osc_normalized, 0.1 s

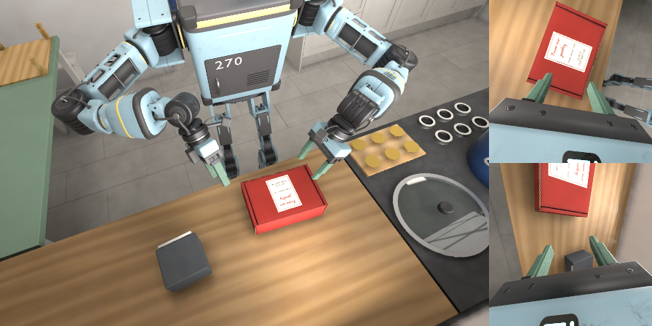R 486 -174 1023, 49 21 -85, 78 34 53, 69. L 505 89 993, 9 -49 -87, -99 -16 -1, 68. Base. Camera 866 -160 1629, -55 9 -83, 25 97 -6

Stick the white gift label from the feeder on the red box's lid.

[0.000, 0.000, 0.000, 0.000, 0.000, 0.000, -0.26, 0.014, 0.119, 0.059, 0.024, 0.004, 0.079, -0.32, 0.000, 0.000, 0.000]
